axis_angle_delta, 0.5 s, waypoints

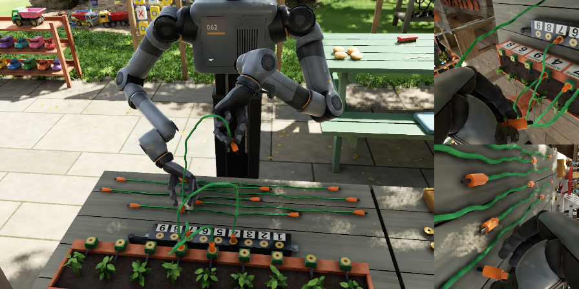R 456 -151 47, 67 5 -74, -22 97 -13, 30, tips 17 24 124, 26 70 125, 6 70 124, -13 40 67. L 565 27 367, 88 13 -47, 7 92 39, 3, tips 16 -36 123, 25 -60 125, 6 -53 124, -14 -43 57. Base. Camera 1343 85 879, -82 -10 -56, -10 99 -4

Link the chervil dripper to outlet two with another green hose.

right position: 1.0 0.0 -0.8; rotation: 0.52 -0.85 0.00 1.7; gripper: 1.3; thumb: 0.0 1.0 0.0; index: 0.0 -0.8 0.0; middle: 0.0 -0.8 0.0; ring: 0.0 0.0 0.0
left position: 0.0 0.0 0.0; rotation: -0.16 0.99 0.03 0.7; gripper: 0.0; thumb: 0.4 -2.6 -1.1; index: -0.1 1.4 -0.5; middle: 0.0 0.9 -0.5; ring: 0.0 0.0 0.0
base: 0.0 0.0 0.0
